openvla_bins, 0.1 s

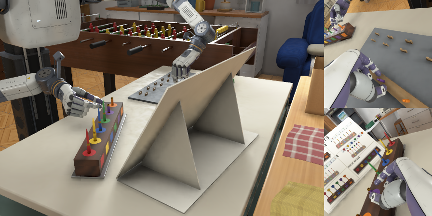R -198 -13 961, 96 27 7, -4 39 -92, 8, tips 15 30 125, 16 63 125, 6 43 74, -10 40 66, -22 39 59. L 79 -109 1283, 0 92 39, 84 -22 49, 11, tips 15 -29 124, 15 -65 125, 6 -43 74, -10 -40 66, -21 -39 59. Base. Camera 448, 0 -92 -40

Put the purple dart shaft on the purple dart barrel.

128 128 128 128 128 128 21 128 128 128 128 128 128 128 128 128 128 128 128 128 128 128 128 128 128 128 128 128 9 128 128 128 128 128 128 128 128 128 128 128 128 128 128 128 128 128 128
